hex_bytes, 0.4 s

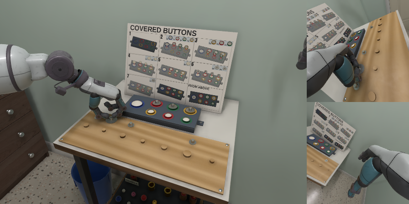R 272 159 307, 0 100 0, 34 0 94, 119, tips 21 -14 152, 30 130 154, 6 130 155. L -161 476 614, 7 100 1, -97 7 -23, 0, tips 24 -43 134, 27 -71 136, 9 -54 93. Camera 486, 0 55 83, 100 1 0

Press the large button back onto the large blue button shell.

7FF7FE8008008008000008008008008008008008008008008027FF800800800800FFF80C7DD7E180A8377E28008017EF
